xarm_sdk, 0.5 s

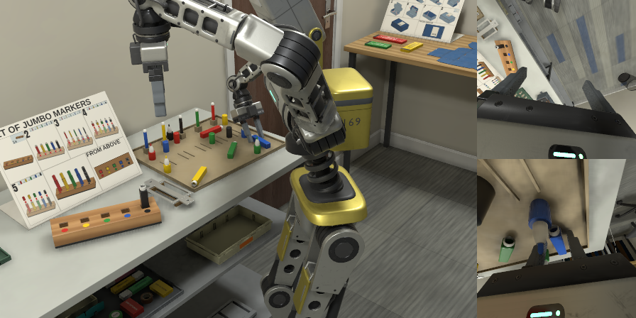R 79 -529 23, -23 44 -87, -89 -46 0, 39. L 389 259 517, 0 0 -100, 0 100 0, 110. Base. Camera 364 1323 935, -10 -88 -47, -99 14 -4
right.set_servo_cartesian([78.9, -528.6, 22.6, -180.0, 29.9, -62.5])
right.set_gripper_position(303)
left.set_servo_cartesian([389.4, 259.1, 516.7, 180.0, 0.0, -179.9])
left.set_gripper_position(850)
base.move(0.0, 0.0, 0.0)

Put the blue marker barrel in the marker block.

right.set_servo_cartesian([78.9, -528.0, 21.5, -180.0, 29.8, -62.5])
right.set_gripper_position(2)
left.set_servo_cartesian([389.3, 259.4, 516.5, 180.0, 0.0, -179.9])
